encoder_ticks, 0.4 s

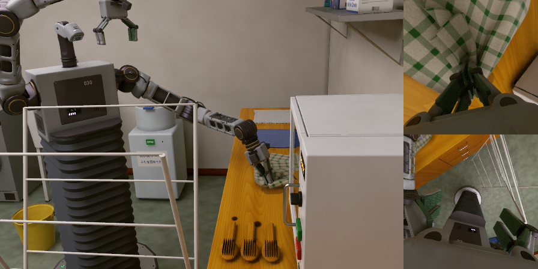R joints 156 3 -116 67 -24 104 -124, 425 66 1476, 0 0 -100, 0 -100 0, 112. L joints 35 47 -27 72 42 -67 -59, 713 540 874, 44 15 -88, 80 38 47, 3. Torso joints 395. Camera 1759 -526 1597, -77 54 -33, 59 80 -6
3825,2084,731,2810,1781,3226,637,112,2445,2588,1737,2870,2521,1284,1373,3,395

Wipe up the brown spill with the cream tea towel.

3824,2083,731,2809,1780,3227,637,112,2442,2585,1735,2864,2519,1290,1372,4,395
